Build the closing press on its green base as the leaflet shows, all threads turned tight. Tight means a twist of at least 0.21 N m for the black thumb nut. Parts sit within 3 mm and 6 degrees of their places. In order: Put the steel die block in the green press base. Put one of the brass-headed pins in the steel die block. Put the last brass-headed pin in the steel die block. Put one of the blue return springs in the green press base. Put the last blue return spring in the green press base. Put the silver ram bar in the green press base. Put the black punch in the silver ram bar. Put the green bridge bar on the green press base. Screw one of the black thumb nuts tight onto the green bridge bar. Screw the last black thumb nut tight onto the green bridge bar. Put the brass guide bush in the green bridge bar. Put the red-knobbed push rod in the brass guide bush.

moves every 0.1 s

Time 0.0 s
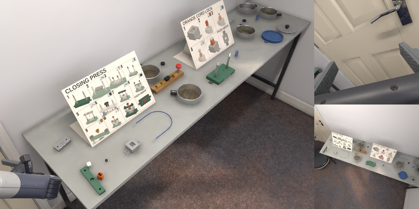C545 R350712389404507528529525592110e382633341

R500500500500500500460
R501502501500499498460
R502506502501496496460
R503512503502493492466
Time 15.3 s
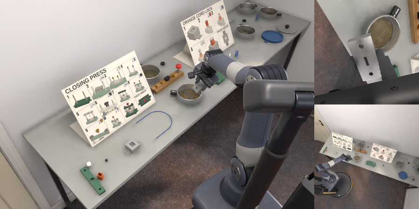C545 R549718512490593534438467571036e578630417

B523431523
B522432522
B522433521
B521436521
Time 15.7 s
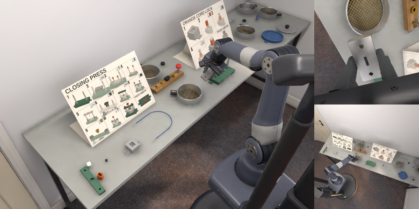C545 R561718533487593534433467567036e596630440

B521437521
B520438520
B519441519
B519444518
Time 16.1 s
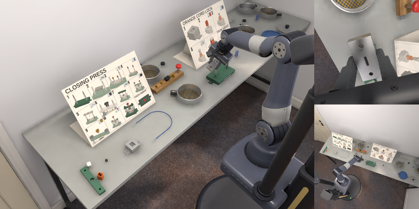C545 R571718552485593533429467562036e611630462

B518447517
B516450517
B515453516
B514456514
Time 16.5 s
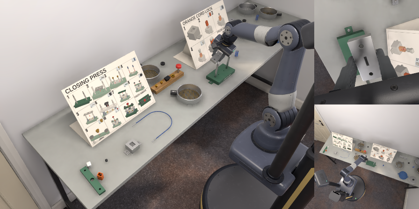C545 R577718569484593532426467559036e623630481

B513459513
B512463512
B511467511
B509470509
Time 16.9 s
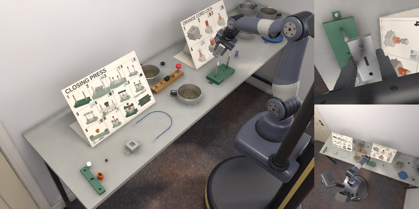C545 R582718582482593531424467556036e630630495

B508474508
B507478507
B506483506
B504487505
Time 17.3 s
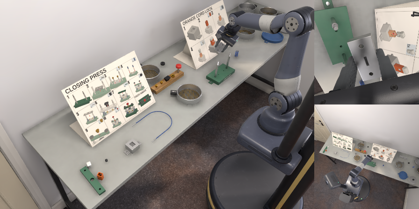C545 R584718590482593531423467554036e635630504

B503490503
hold
B500498500
hold
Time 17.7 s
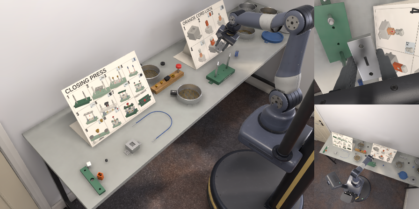C545 R585718591482593531422467554036e636630506

hold
hold
R502499497498501499500
R504499495495502498500
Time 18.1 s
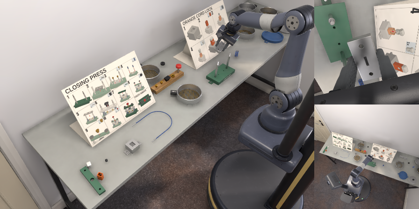C545 R585718591482594530423468555036e636630506

R505499493492503496500
R507500491490504495500
R508501489488505494500
R508501488487505493500
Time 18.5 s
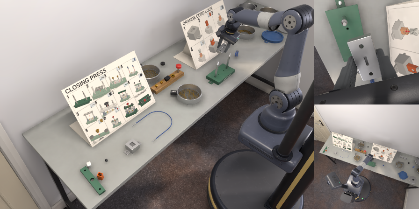C545 R588718587490598516424482563036e634631509

R507505488488504493500
R507510490490504494500
R505513493493503496500
R503513496496502498500
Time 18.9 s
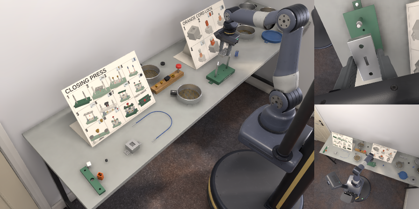C545 R590723583499600501427499568036e631633514

R502509498
R501504499
hold
hold
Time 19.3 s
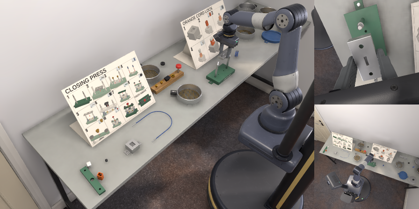C545 R590726582500600500428500569036e630633515

hold
R503506504500501500500
R505515507500502500500
R504529506
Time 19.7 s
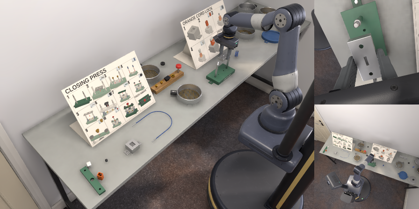C545 R592731584500600500429500570036e630634517

R502539502
R501544500
R500542499
R500534499
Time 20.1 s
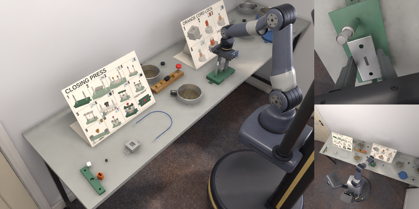C545 R592750585500600500429500570036e625638526

R501525499
R501515500
R501508500
R500502499
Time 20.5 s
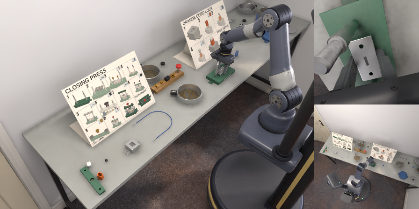C545 R592756585500600500429500570036e623641530

hold
hold
R501499500
R501500500500500501510
R501500500500500501508
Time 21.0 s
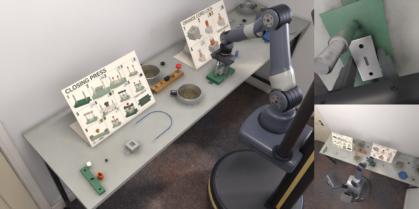C545 R592756585499600500429500570043e623641530

hold
hold
R500497500
R500488500
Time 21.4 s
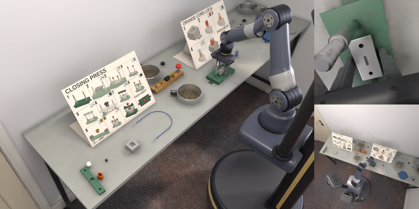C545 R592755585499600500429500570044e623640530

R497478501
R487469507
R474467514501501500490
R462470512503503504500
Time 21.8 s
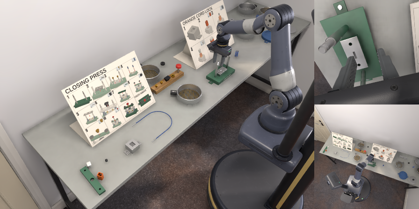C545 R583742589498600501430498571034e623639527

R455477505506506508500
R456484496508508511500
R458490490509509513500
R461495486508510515500
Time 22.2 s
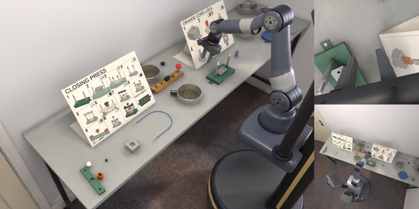C545 R564736587483598514441478578034e621638522

R460496484507510515500
R457497482506510515500
R454497480503510516500
R451498477499509515500
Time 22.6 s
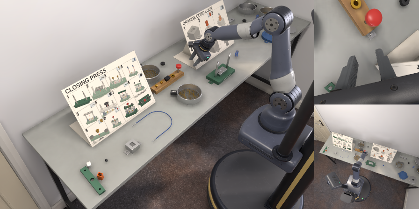C545 R545735579465590525460462584034e618636516

R451499476496507512500
R450500474492505508500
R451502474487504505500
R453504474483502502500
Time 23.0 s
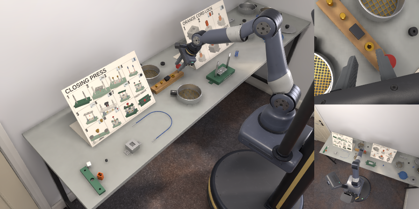C545 R522736568457589514471471591034e609640516

R456505474482500500500
R459509475482499499500
R462513477482499499500
R474516485488499499500
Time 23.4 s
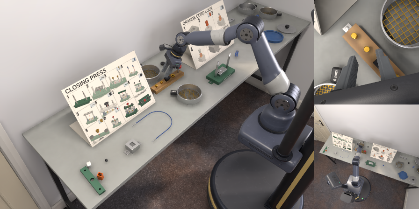C545 R504740558459591491470496595034e596650522

R488517492494500500500
R497512497497500500500
R501506500
R501501500
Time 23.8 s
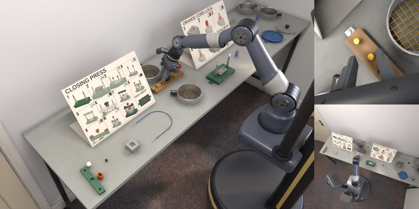C545 R502745557459590487470500595034e591654524

hold
R501499500
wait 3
R502499500
hold
R502498500
hold
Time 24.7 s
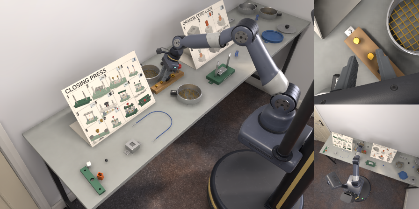C545 R503745557459590487470500595034e591654524

hold
hold
R499507501500500500494
R497514503
R497516502
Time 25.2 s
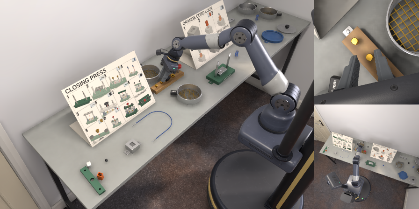C545 R502748557459590487470500595028e590656525

R499514501
R501509500
R502504500
hold
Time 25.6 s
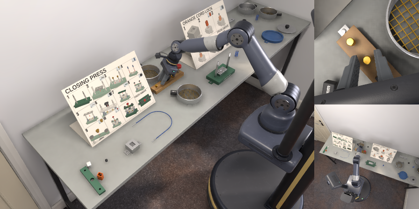C545 R501753558459590487470500595028e588658526

hold
hold
R501499500500500501493
hold
R501499500500500500493
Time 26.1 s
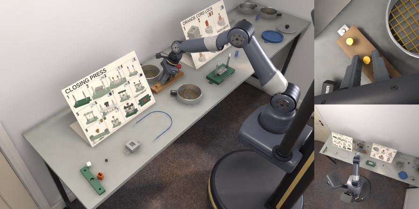C545 R502753558459590487470500595021e589658526

R501499499500500500493
R501499499500500500493
R501499500500500500495
hold
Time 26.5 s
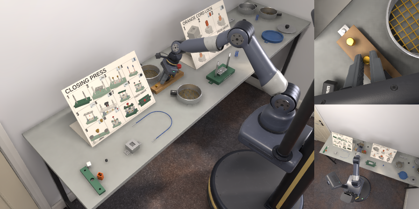C545 R501753558459590487470500595013e588658526

R501499500500500500495
R501493500501500500504
R501483500
R507471502500501500500
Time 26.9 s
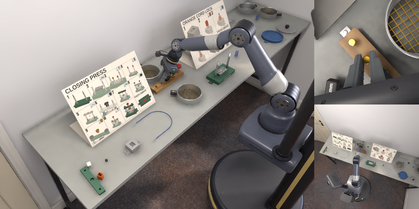C545 R502748558459590488470499595013e589657525

R516463506500504499500
R528464512502507498500
R540475517503510496500
R548484521503513495500
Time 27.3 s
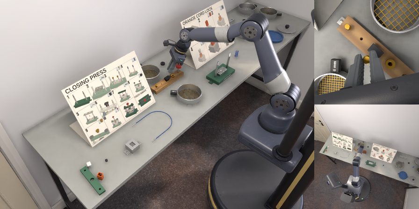C545 R515735564462592495482498598013e599647522

R551489522503513495500
R552492523504513496500
R552493523504514496500
R551493522504514496500
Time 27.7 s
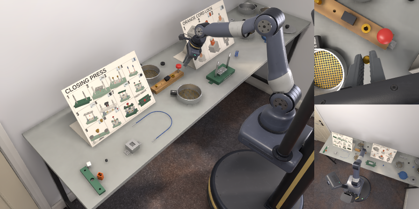C545 R537732573467594507502493600013e612640519

R552493522505513497500
R552493522505513498500
R551493521504514498500
R552494520504514499500
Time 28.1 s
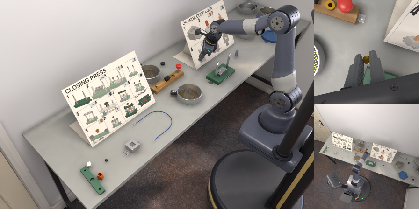C545 R560729582473594520522486597013e624635515

R552495518504514500500
R551498513502514503500
R548503505499514506500
R541512495496512508500
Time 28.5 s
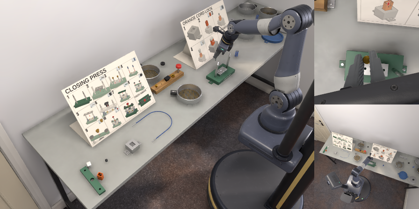C545 R581729586471592526543488590013e634631509

R526523483493507510500
R513527481493503509500
R505525489496502505500
R502518496498501502500
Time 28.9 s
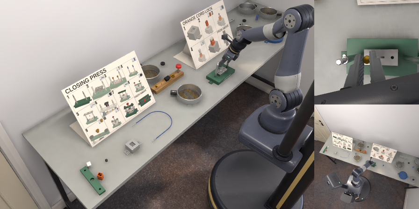C545 R587740581463590521548499588013e636631510

R501510499
R500504499
hold
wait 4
R500500500
